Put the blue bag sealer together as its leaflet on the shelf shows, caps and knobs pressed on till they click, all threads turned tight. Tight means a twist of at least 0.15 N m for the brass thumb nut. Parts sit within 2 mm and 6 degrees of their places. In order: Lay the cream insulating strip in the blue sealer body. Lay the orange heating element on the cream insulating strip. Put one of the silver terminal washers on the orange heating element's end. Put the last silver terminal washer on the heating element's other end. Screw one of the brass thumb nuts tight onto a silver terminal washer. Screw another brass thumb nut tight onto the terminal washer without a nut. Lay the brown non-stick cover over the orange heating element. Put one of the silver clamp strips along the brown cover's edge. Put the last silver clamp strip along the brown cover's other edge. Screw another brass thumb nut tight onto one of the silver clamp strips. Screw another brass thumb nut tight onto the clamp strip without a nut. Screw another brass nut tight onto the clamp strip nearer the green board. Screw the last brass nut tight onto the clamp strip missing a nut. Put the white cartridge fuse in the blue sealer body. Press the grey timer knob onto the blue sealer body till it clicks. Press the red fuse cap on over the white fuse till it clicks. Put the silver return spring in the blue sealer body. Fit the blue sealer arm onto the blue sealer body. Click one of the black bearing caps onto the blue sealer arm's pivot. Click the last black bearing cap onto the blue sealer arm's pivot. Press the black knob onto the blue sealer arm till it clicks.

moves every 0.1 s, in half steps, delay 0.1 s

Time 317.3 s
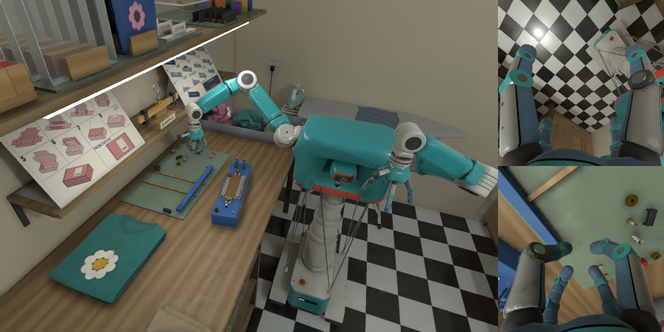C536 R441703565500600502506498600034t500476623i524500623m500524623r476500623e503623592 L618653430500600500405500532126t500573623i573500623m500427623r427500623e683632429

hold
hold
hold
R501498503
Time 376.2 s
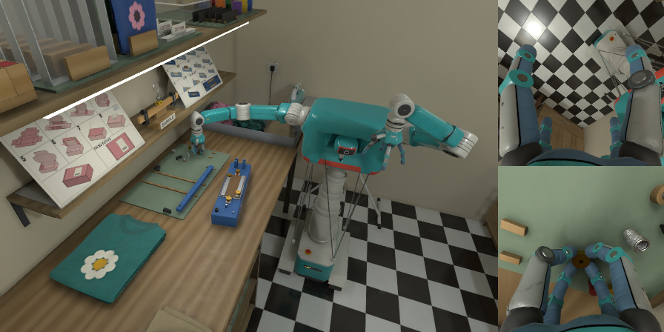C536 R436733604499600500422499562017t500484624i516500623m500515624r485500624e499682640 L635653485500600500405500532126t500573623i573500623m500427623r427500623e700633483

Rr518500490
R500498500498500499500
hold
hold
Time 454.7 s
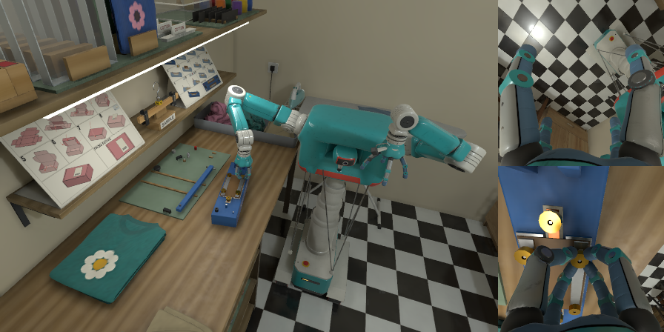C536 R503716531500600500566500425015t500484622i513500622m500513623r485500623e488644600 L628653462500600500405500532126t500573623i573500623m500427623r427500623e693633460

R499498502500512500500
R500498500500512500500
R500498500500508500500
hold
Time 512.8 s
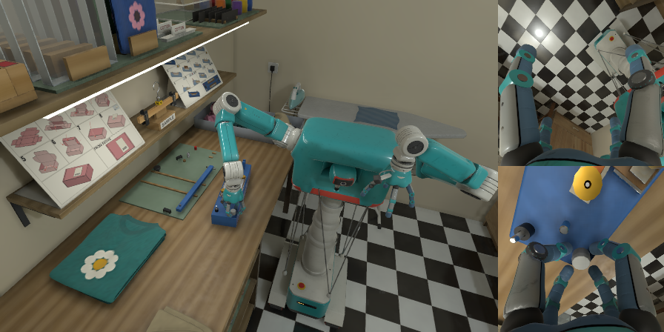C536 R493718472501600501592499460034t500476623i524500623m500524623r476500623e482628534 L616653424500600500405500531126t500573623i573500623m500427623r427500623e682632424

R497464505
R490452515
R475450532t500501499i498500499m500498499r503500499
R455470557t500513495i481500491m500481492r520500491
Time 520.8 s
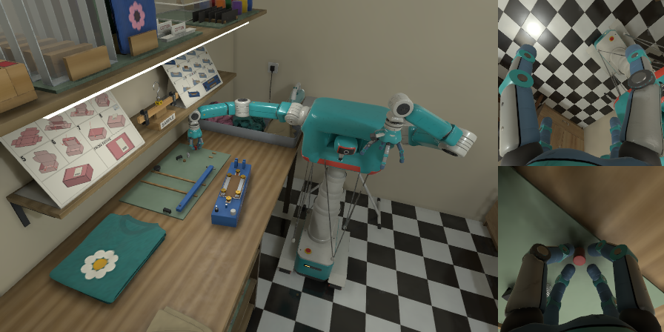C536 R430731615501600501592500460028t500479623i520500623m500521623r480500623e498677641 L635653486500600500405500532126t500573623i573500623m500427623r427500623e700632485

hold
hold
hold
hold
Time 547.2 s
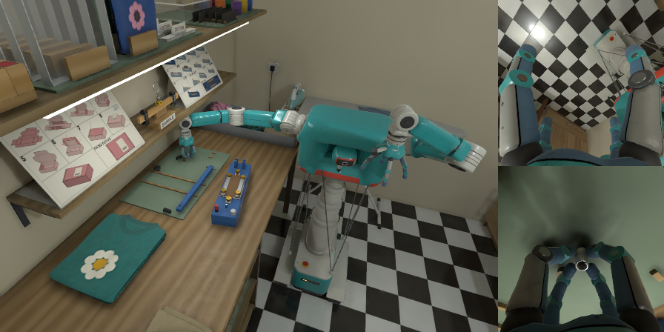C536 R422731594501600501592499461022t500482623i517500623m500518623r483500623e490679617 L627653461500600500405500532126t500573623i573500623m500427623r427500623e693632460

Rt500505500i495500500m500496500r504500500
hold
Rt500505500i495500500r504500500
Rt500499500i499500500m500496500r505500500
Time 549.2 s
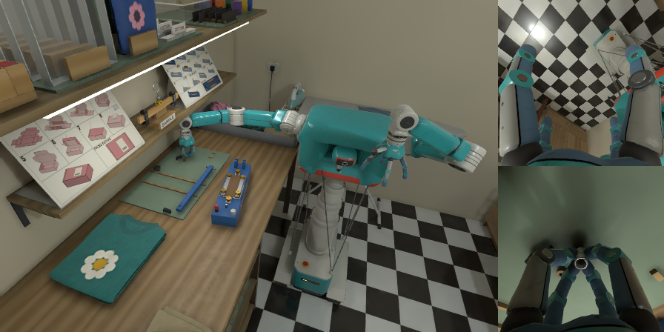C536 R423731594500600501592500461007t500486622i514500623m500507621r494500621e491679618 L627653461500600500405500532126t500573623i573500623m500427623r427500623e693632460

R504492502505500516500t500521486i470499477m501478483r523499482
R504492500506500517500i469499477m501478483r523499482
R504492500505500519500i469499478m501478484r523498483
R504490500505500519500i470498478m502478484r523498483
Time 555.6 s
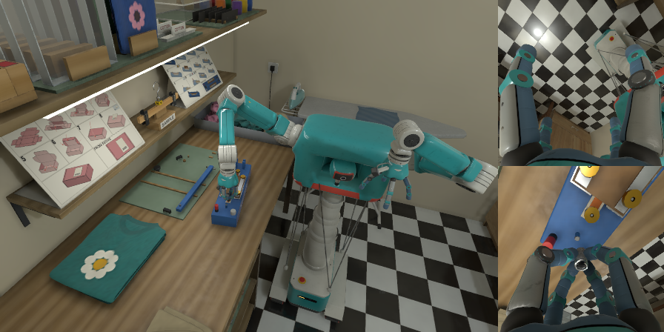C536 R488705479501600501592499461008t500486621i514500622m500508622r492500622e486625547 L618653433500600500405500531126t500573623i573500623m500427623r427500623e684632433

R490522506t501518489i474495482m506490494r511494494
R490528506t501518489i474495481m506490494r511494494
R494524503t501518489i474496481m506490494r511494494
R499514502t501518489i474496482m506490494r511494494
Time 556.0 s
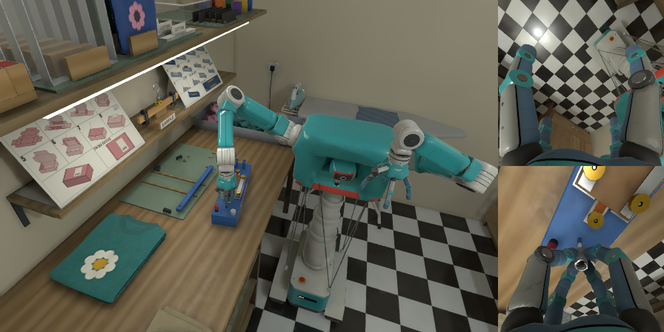C536 R486709480501600501592499461008t500486621i513500622m500508622r492500622e486626546 L618653433500600500405500531126t500573623i573500623m500427623r427500623e684632433

Rt501518489i474496482m506490494r511494494
Rt501518489i474496482m506490495r511494494
Rt501518489i474496482m506490495r511494494
Rt501518489i474496482m506490495r511494494
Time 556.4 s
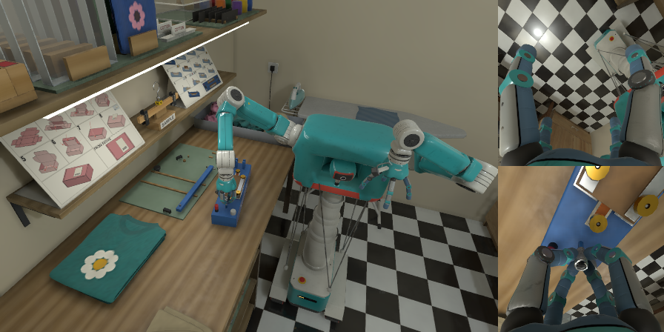C536 R486711480501600501592499461008t500486621i514500622m500508622r492500622e486626545 L618653433500600500405500531126t500573623i573500623m500427623r427500623e684632433

Rt501518489i474496482m506489494r511494494
Rt501518489i474496482m506489494r511494494
R500496500t501518489i474496482m506490494r511494494
Rt501518489i474496482m506490494r511494494
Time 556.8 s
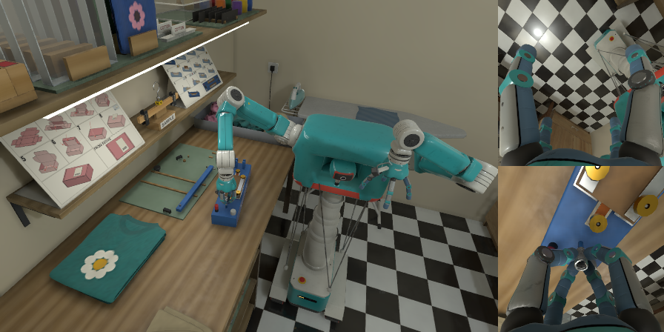C536 R486711480501600501592499461008t500486621i513500622m500508622r492500622e486626545 L618653433500600500405500531126t500573623i573500623m500427623r427500623e684632433

Rt501518489i474496482m506490494r511494494
Rt501518489i474496482m506490494r511494494
Rt501518489i474496482m506490494r511494494
Rt501518489i474496482m506490494r511494494
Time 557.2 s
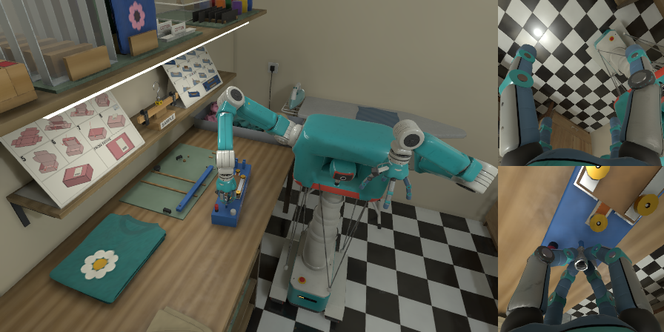C536 R486711480501600501592499461008t500486621i513500622m500508622r492500622e486626545 L618653433500600500405500531126t500573623i573500623m500427623r427500623e684632433

R501502503t501518489i474496482m506490494r511494494
R500506504t501518489i474495482m506490494r511494494
R500508504t501518489i474495482m506490494r511494494
R501508503t501518489i474495481m506490494r511494494
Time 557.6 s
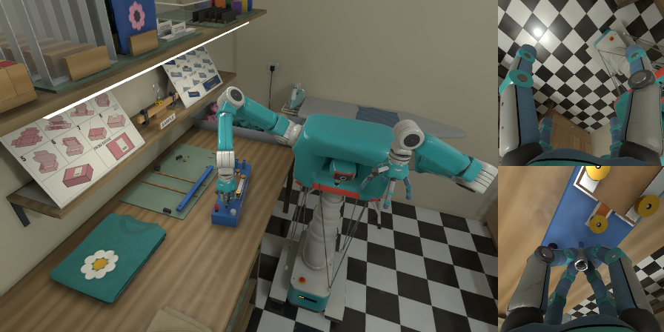C536 R486712480501600501592499461008t500486621i513500622m500508622r492500622e486626545 L618653433500600500405500531126t500573623i573500623m500427623r427500623e684632433

R502508501t501518489i474495481m506490494r511494494
R502498501t501517490i474495482m506489494r512494494
R499496502t501519488i472496480m506487493r514494492
Rt501520487i471496478m506487492r514494491
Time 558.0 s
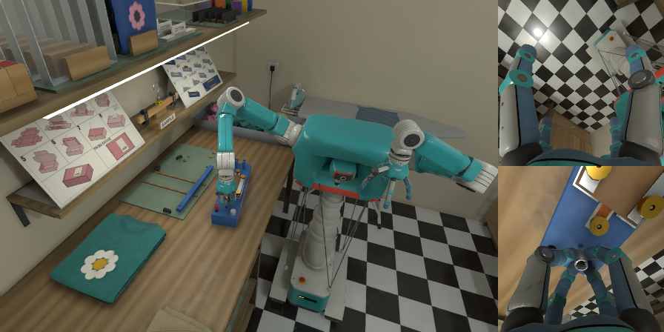C536 R486713480501600501592499461008t500486621i513500622m500508622r492500622e486626544 L618653433500600500405500531126t500573623i573500623m500427623r427500623e684632433

Rt501520487i472495480m506487492r514494492
Rt501519488i473495480m506487492r514494492
Rt501519488i473495480m506487492r514494492
Rt501518489i474495482m506489494r512494493
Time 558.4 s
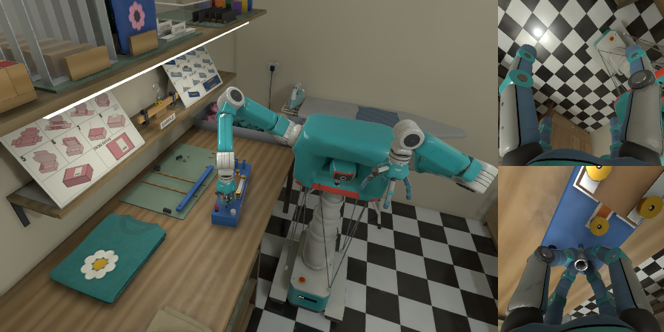C536 R486713480501600501592499461008t500486621i513500622m500508622r492500622e486626544 L618653433500600500405500531126t500573623i573500623m500427623r427500623e684632433

R502494501t501517489i476495483m506490494r511494494
R502490501t501518489i475495483m506490495r511494494
R502486501t501518488i474495481m506490494r511494494
R499486502t501518488i473495480m506490494r511494494
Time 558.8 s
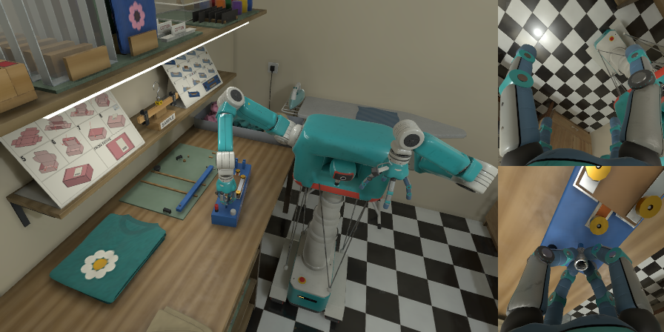C536 R486712480501600501592499461008t500486621i514500622m500508622r492500622e486626545 L618653433500600500405500531126t500573623i573500623m500427623r427500623e684632433

R499490502t501518489i473495481m506490494r511494494
Rt501517490i474495482m506490494r511494494
Rt501517490i475495483m506490495r511494494
Rt501518489i474495482m506490494r511494494
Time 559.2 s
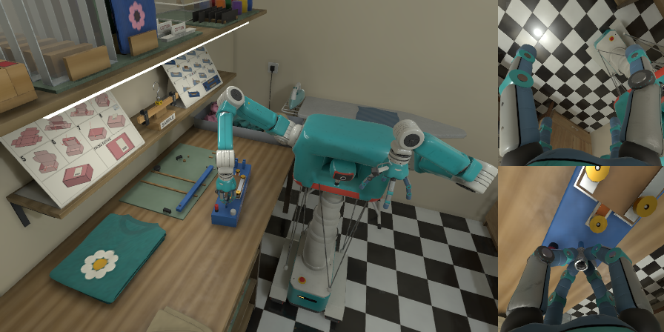C536 R486711480501600501592499461008t500486621i514500622m500508622r492500622e486626545 L618653433500600500405500531126t500573623i573500623m500427623r427500623e684632433

Rt501518489i473495481m506490495r511494494
R502500501t501518489i473495481m506490494r511494494
R502502501t501518489i474495482m506490495r511494494
R502506501t501518489i474495482m506490494r511494494
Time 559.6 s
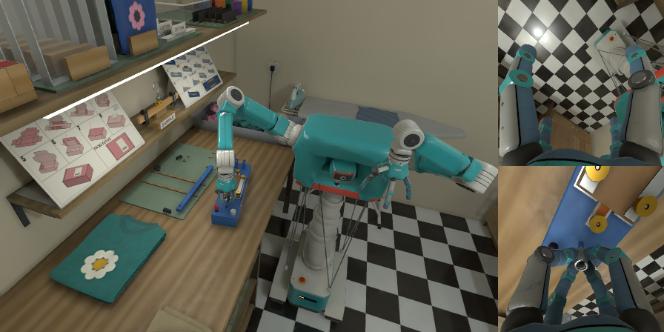C536 R486711480501600501592499461009t500486621i513500622m500508622r492500622e486626545 L618653433500600500405500531126t500573623i573500623m500427623r427500623e684632433

R502506501t501518488i474495481m506490494r511494493
R501506503t501518488i474495481m506490494r511494493
R501506503t501518489i474495482m506490495r511494494
R499508502t501517489i474495482m506490494r511494494
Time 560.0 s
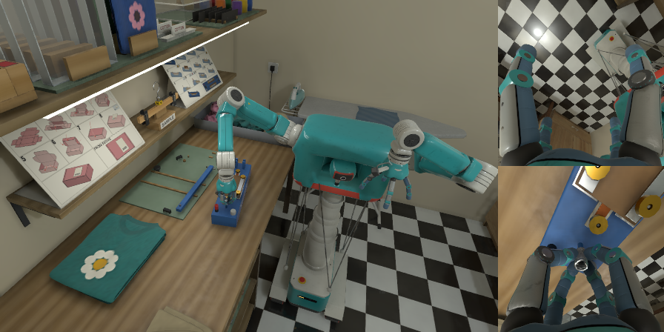C536 R486713480501600501592499461008t500486621i514500622m500508622r492500622e486626544 L618653433500600500405500531126t500573623i573500623m500427623r427500623e684632433

R499508502t501517490i474495482m506490494r511494494
R501508503t501517489i474495481m506490494r511494494
R501508503t501518489i474495481m506490494r511494494
R501508503t501518489i473495480m506489494r512494493
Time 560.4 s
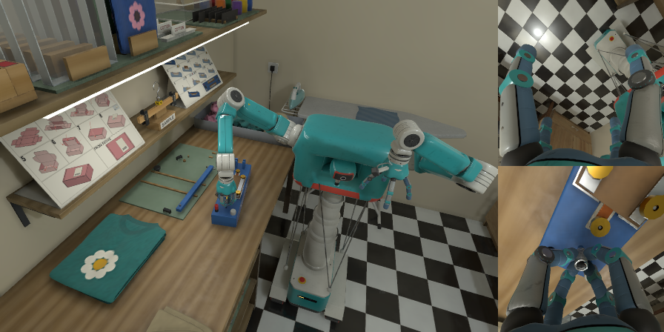C536 R486715480501600501592499461008t500486621i513500622m500508622r492500622e486626543 L618653433500600500405500531126t500573623i573500623m500427623r427500623e684632433

R501508503t501520487i471496478m506486491r515494491
R501508503t501521486i469496476m506483489r519494489
R501506503t501522486i469496475m506481488r520494487
R501496503t501521486i469496475m506481488r520494487
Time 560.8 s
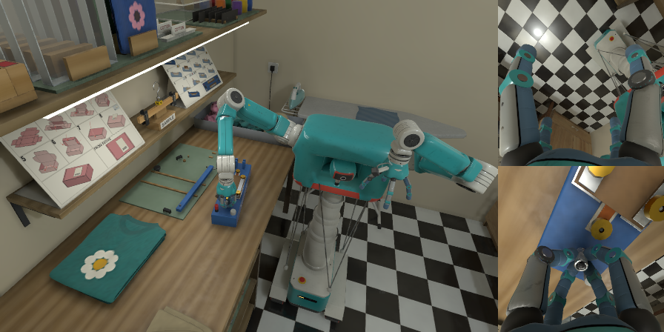C536 R486717480501600501592499461008t500486621i513500622m500508621r492500622e486626542 L618653433500600500405500531126t500573623i573500623m500427623r427500623e684632433

Rt501521486i469496475m506482488r519494487
Rt501521485i469496475m506482488r519494487
Rt501521485i469496475m506482488r519494487
Rt501521485i469496475m506482488r519494487
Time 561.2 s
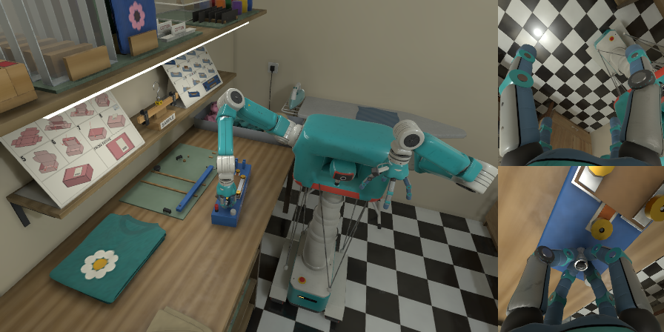C536 R486717480501600501592499461008t500486621i513500622m500507621r492500622e486626542 L618653433500600500405500531126t500573623i573500623m500427623r427500623e684632433

Rt501521486i469496475m506482488r519494487
Rt501518488i472496479m504484490r517496489
Rt500508496i487498493m502493496r507498496
Rt500499500i501500500m500501500r499500500
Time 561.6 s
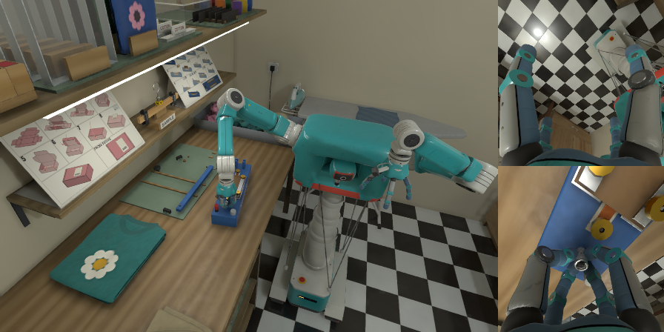C536 R486717480501600501592499461008t500486621i513500622m500507621r492500622e486626542 L618653433500600500405500531126t500573623i573500623m500427623r427500623e684632433

Rt500498500i502500500m500502500r498500500
Rt500498500i502500500m500503500r498500500
hold
hold
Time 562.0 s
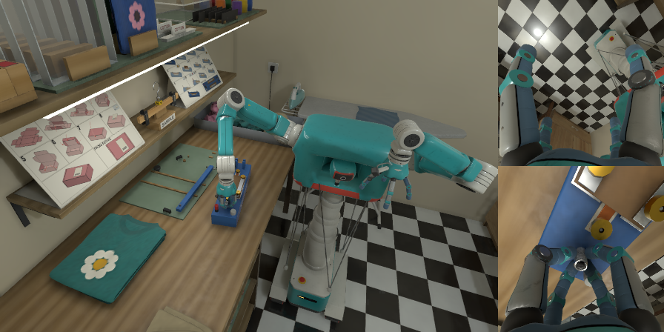C536 R486717480501600501592499461013t500483622i516500622m500510622r490500622e486626542 L618653433500600500405500531126t500573623i573500623m500427623r427500623e684632433

hold
hold
Rt500502500r500500499
Rt500503500
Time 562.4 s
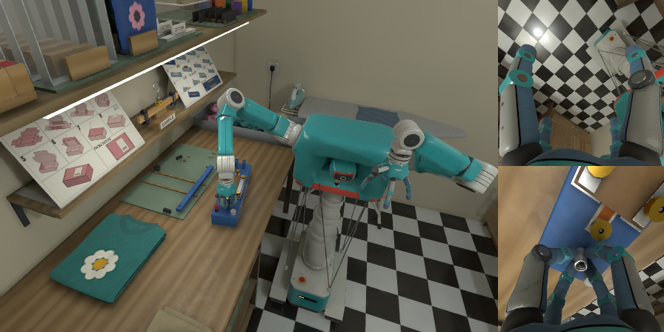C536 R486717480501600501592499461015t500483622i516500622m500511622r489500623e486626542 L618653433500600500405500531126t500573623i573500623m500427623r427500623e684632433

hold
Rt500502499
Ri499500500
hold
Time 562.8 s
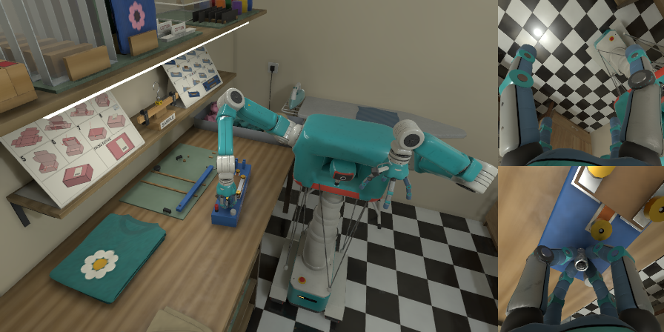C536 R486717480501600501592499461013t500485622i516500622m500512622r489500622e486626542 L618653433500600500405500531126t500573623i573500623m500427623r427500623e684632433

R501492503t500500499i501500500m500501499r499500500
R501484503
R501478503
R499472502
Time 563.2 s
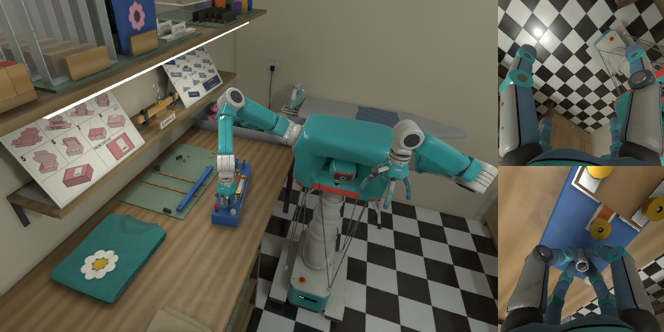C536 R486716480501600501592499461014t500485621i517500622m500512621r488500622e486626543 L618653433500600500405500531126t500573623i573500623m500427623r427500623e684632433

R491460511
R479452525t500498501i501500500m500505501r495500501
R459464548t500488502i511500501m500515502r484500501
R443484569t500485502i514500501m500518502r482500501
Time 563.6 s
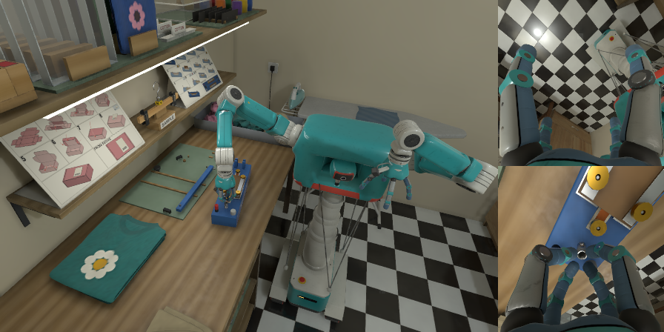C536 R484708483501600501592499461015t500485621i517500622m500513621r487500622e485626549 L618653433500600500405500531126t500573623i573500623m500427623r427500623e684632433

R436496579500492500500t500487501
R436498579500480500500r492500500e463628596
R436502579502460501500r496500500e476638580
R435506581501442503500e494616568
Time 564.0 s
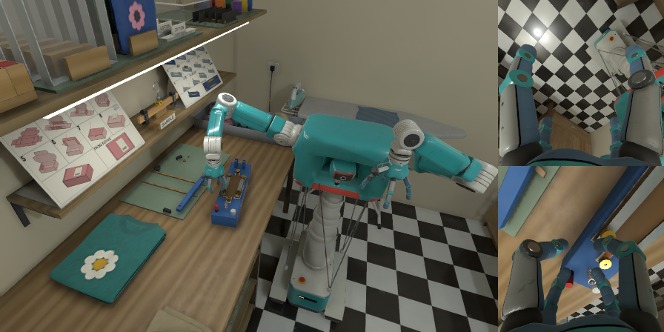C536 R472706496502600500594499466046t500470623i530500623m500529623r471500623e477646570 L618653434500600500405500531126t500573623i573500623m500427623r427500623e684632433

R436514579501432503500
R438522580502432501500
R446524568502438501500
R455524557502448501500
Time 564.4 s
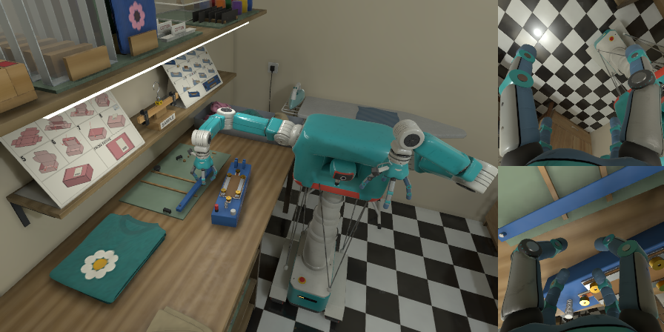C536 R456709515501600500599499515049t500469623i531500623m500531623r468500623e478667583 L618653434500600500405500531126t500573623i573500623m500427623r427500623e684632433

R468516542502460501500
R478510527500474500500
R488504514499486502500
hold
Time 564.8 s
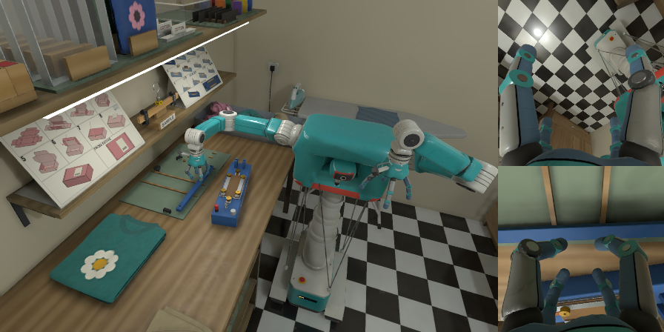C536 R449714524501600501590499544049t500469623i531500623m500531623r468500623e480672588 L618653434500600500405500531126t500573623i573500623m500427623r427500623e684632433

hold
R495516497
R489536496503498499500
R489546496
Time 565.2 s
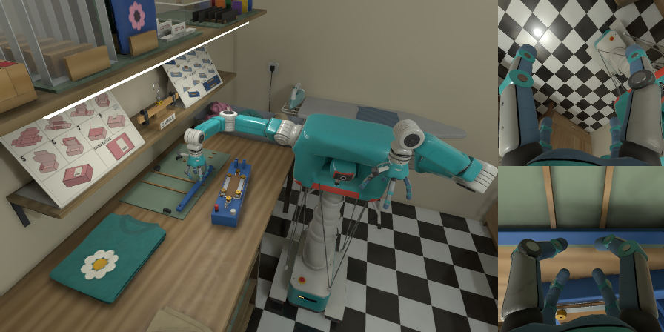C536 R448716525500600501589499546049t500469623i531500623m500531623r468500623e480673589 L618653434500600500405500531126t500573623i573500623m500427623r427500623e684632433

R494548499
R499540502
R500526500
R500512500
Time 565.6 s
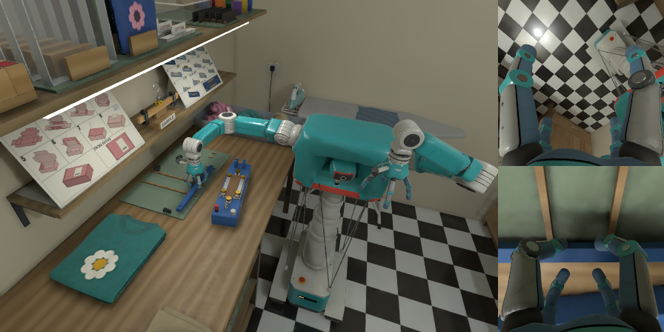C536 R446725524501600502588498547049t500469623i531500623m500531623r468500623e480675588 L618653433500600500405500531126t500573623i573500623m500427623r427500623e684632433

hold
hold
hold
R502502501
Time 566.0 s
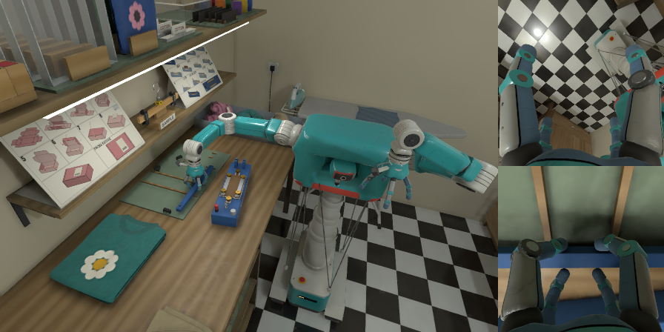C536 R446728524501600502588499547049t500469623i531500623m500531623r468500623e480675587 L618653434500600500405500531126t500573623i573500623m500427623r427500623e684632433

R502508501499500502500t500503500i495500500m500495500r504500500
Rt500504500r505500500
Rt500504500i495500500m500495500
Rt500504500i495500500m500494500r505500500
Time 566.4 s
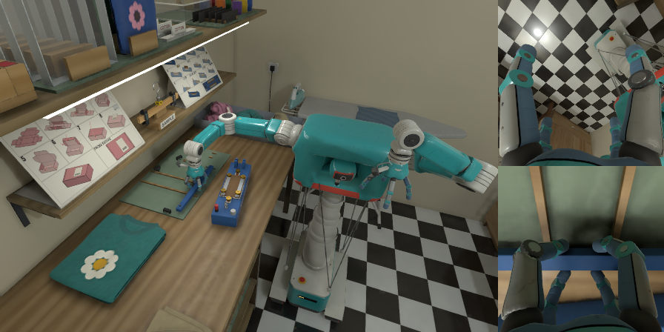C536 R446729524500600501588499547042t500472623i528500623m500528623r472500623e480676588 L618653434500600500405500531126t500573623i573500623m500427623r427500623e684632433

Rt500504500i495500500m500494500r505500500
Rt500499500i499500500m500494500r505500500
Rm500499499r505500500
Rt500501500i497500499m500497499r501500500
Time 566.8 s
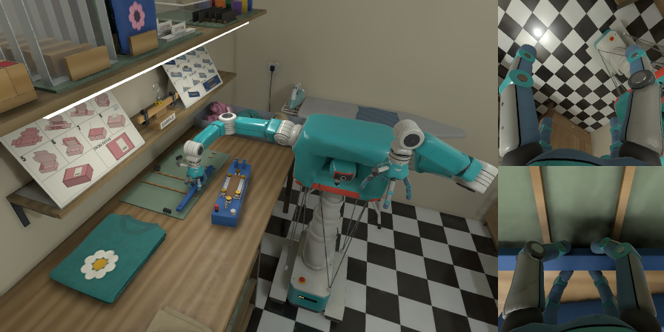C536 R446729524500600501588499547037t500473623i526500624m500524624r476500623e480676588 L618653434500600500405500531126t500573623i573500623m500427623r427500623e684632433

Rt500512496i482500492m500483492r515500493
Rt500523490i468500483m500470483r528500484
Rt500527484i461500473m500462473r536500474
Rt500526486i463500475r534500476
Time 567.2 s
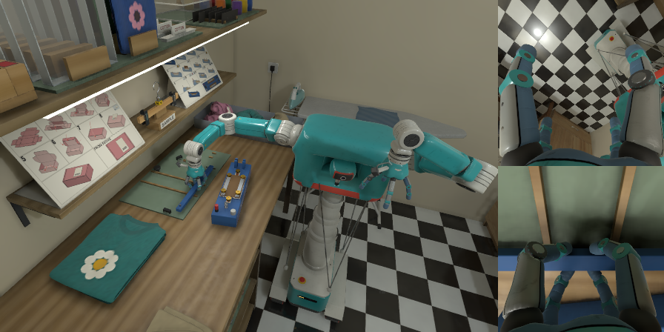C536 R446729524500600501588499547031t500476622i523500623m500521623r479500622e480676588 L618653434500600500405500531126t500573623i573500623m500427623r427500623e684632433

Rt500525486
Rt500524486
Rm500464474
hold
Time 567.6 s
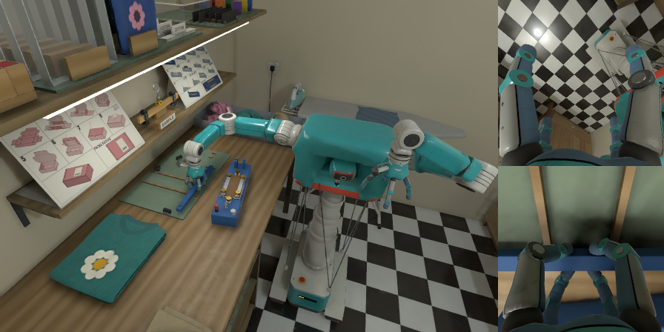C536 R446729524500600501588499547031t500477622i523500623m500521623r479500622e480676588 L618653434500600500405500531126t500573623i573500623m500427623r427500623e684632433

R499486502
R499472502
R502448501
R503424499
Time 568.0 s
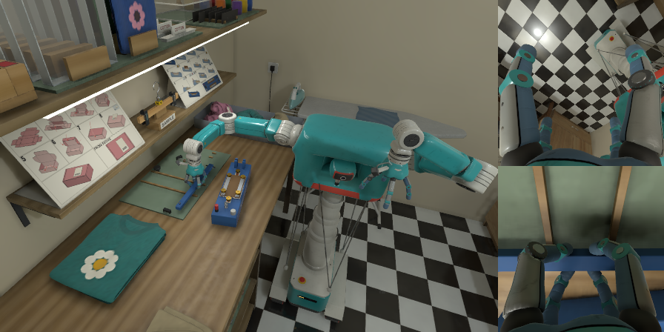C536 R446726524500600501588499547031t500477622i523500623m500521623r479500622e480675588 L618653434500600500405500531126t500573623i573500623m500427623r427500623e684632433

R507404499
R517400498498500499500e499462497 Le500500500
R543418492498498499500e503458506
R574442486500496500500e506462510
